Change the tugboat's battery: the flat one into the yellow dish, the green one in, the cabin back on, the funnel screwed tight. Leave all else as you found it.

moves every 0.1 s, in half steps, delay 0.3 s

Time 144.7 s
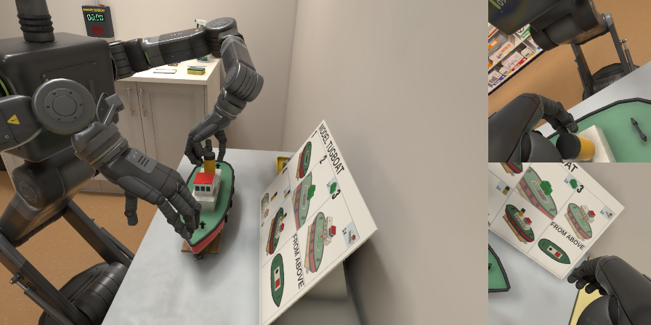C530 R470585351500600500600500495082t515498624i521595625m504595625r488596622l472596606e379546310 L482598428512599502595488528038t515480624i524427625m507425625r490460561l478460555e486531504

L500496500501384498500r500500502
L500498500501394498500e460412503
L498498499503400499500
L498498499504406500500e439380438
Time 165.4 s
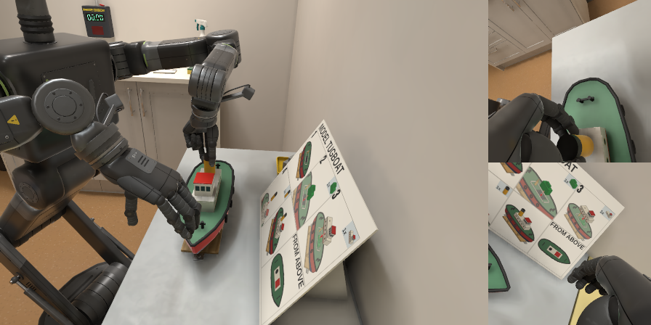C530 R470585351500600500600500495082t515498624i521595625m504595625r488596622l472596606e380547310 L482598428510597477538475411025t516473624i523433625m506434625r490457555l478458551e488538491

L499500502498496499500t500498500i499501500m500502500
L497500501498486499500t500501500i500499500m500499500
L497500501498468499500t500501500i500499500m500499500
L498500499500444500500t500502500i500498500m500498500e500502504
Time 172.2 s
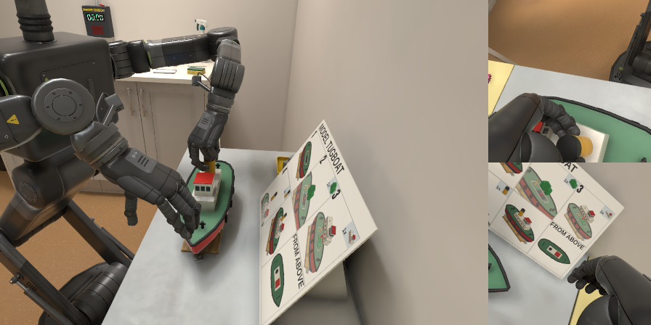C530 R470585351500600500600500495082t515498624i521595625m504595625r488596622l472596606e380546310 L482599428521597515579474556024t515473624i524435626m506434625r490458556l478459551e487541508

L501500507501620498500e503492447
L501500507501620498500
L502500505501618498500e500494459
L502500505501610498500
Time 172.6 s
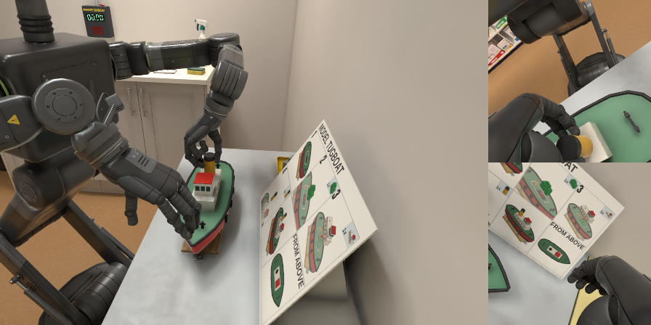C530 R470585351500600500600500495082t515498624i521595625m504595625r488596622l472596606e380547310 L482599428525597494595474480024t515473624i524435626m506434625r490458556l478459551e488541498

L503498503501598498500e498490478
L503498503501584498500
L503498503498568499500
L501498503498554499500t498480494i498511497r499499500e498488495
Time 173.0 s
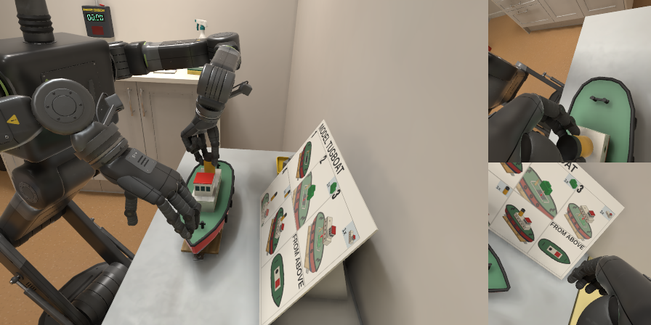C530 R470585351500600500600500495082t515498624i521595625m504595625r488596622l472596606e380547310 L482599428514597479554474420024t517473624i524434626m506434625r490458556l478459551e488540492

L501500503498536499500
L502498501501518498500e497482497
Lt495480494m501509497
hold
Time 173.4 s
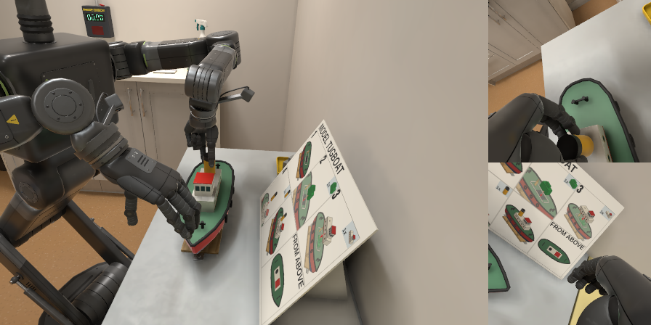C530 R470585351500600500600500495082t515498624i521595625m504595625r488596622l472596606e380547310 L482599428505597475520474406024t518473624i524434626m505434625r490457556l478459551e488538491

hold
L499498502498498499500t495485496i498509498m501507498
L499496502498494499500t498495499i499503499m500503499
L499494502498490499500t500501500i500499500m500499500
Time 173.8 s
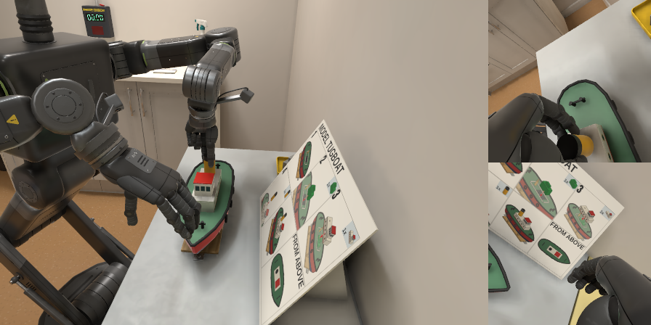C530 R470585351500600500600500495082t515498624i521595625m504595625r488596622l472596606e380547310 L482599428504597475518475405024t518473624i524434626m505434626r489457556l478459551e487537490

L499490502499490497500t501501500
L499472502t501502500i500498500m500498500
L498450504498496499500t500502500i500498500m500498500
L496432509499488502500t499505500i500494500m500494500r500501501l500501501e488446508
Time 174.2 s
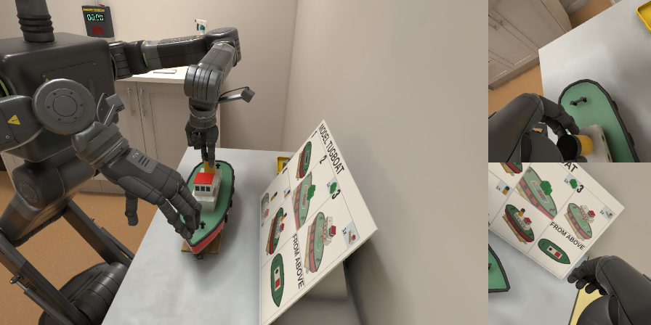C530 R470585351500600500600500495082t515498624i521595625m504595625r488596622l472596606e380547310 L482598428506597475523475406027t518474624i524432626m505432626r489457556l478459551e487537490

L492426518503476503500t498511500i500489499m500489499r500500503e484434513
L488430534507450505500t498515500i500486499m501485499r500502506l501502505e486446524
L484446550510426508500t498518500i500484500m501484500r500501503l501501504e491474542
L485454557508414508500t498516500i500485500m501485500r501503504e491482557
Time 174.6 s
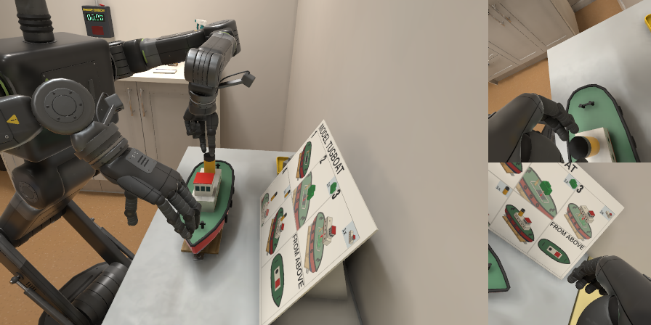C530 R470585351500600500600500495082t515498624i521595625m504595625r488596622l472596606e380546310 L482586429508597476531475409039t518479625i524426626m505426626r490458557l478459551e485528492

L484460554507420505500r501502504l500500502e490484561
L487466542506438502500e490486550
L489476528504458502500r500500502l500500502e492490536
L494490515502478501500r500499501
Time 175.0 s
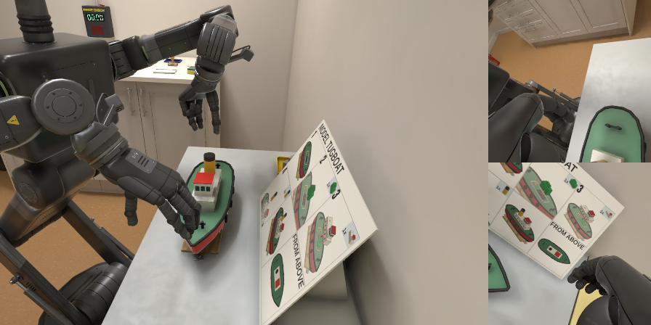C530 R470585351500600500600500495082t515498624i521595625m504595625r488596622l472596606e380547310 L479577440514598487575481436077t515499625i524407625m506407626r490460563l478460556e483523502

L498496506r499499501l500500502
hold
L499498502500500500500
Ll501500501
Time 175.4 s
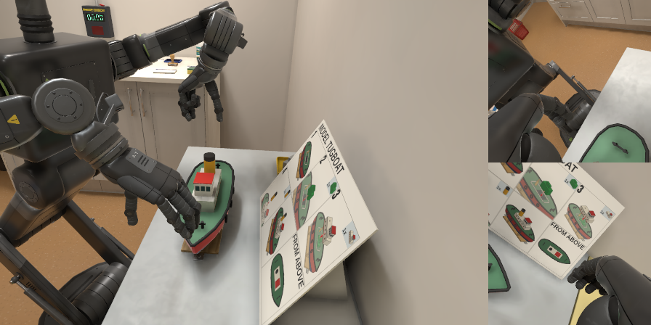C530 R470585351500600500600500495082t515498624i521595625m504595625r488596622l472596606e380547310 L478574443515598492586483452080t515501625i524406625m506406625r490460565l478461558e482522507

hold
hold
hold
hold
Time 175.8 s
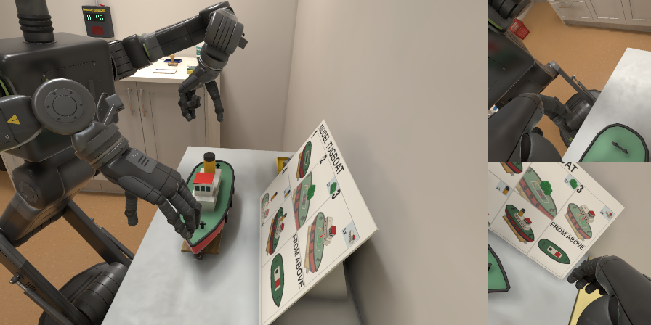C530 R470585351500600500600500495082t515498624i521595625m504595625r488596622l472596606e380547310 L478574443515598492586483452080t515501625i524406625m506406625r490460566l479461559e482522507

hold
hold
hold
hold
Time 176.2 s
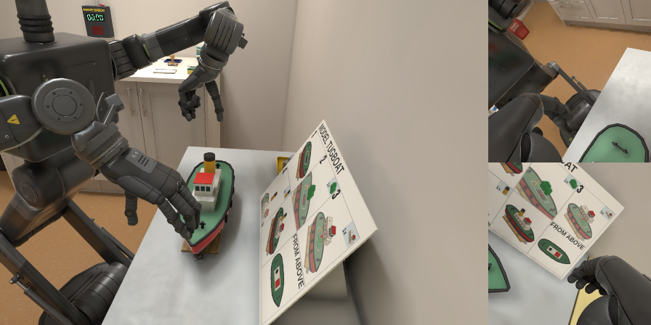C530 R470585351500600500600500495082t515498624i521595625m504595625r488596622l472596606e380547310 L478574443515598492586483452080t515501625i524406625m506406625r490460566l479461559e482522507

done
